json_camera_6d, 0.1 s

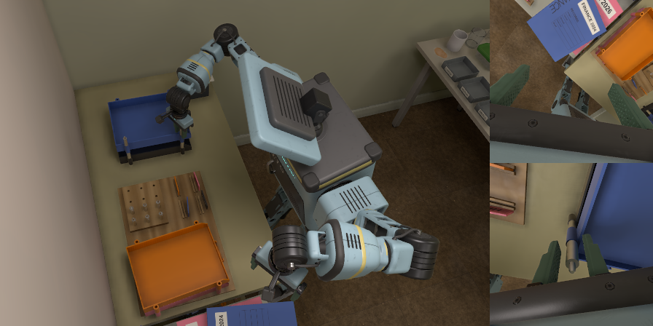R -262 -125 1812, -8 55 83, -71 -62 35, 32. L 72 284 1073, -9 55 83, -78 -56 28, 110. Base. Camera 1611, 8 -55 -83
{"right": {"position": [-0.262, -0.125, 1.812], "rotation": [-0.704, 0.558, -0.439, -0.706, -0.618, 0.346], "gripper": 0.032}, "left": {"position": [0.072, 0.284, 1.073], "rotation": [-0.621, 0.623, -0.476, -0.779, -0.560, 0.283], "gripper": 0.110}, "base": [0.000, 0.000, 0.000]}

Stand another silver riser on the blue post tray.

{"right": {"position": [-0.260, -0.136, 1.796], "rotation": [-0.704, 0.558, -0.440, -0.706, -0.618, 0.346], "gripper": 0.032}, "left": {"position": [0.072, 0.284, 1.074], "rotation": [-0.621, 0.623, -0.476, -0.779, -0.560, 0.284], "gripper": 0.110}, "base": [0.000, 0.000, 0.000]}
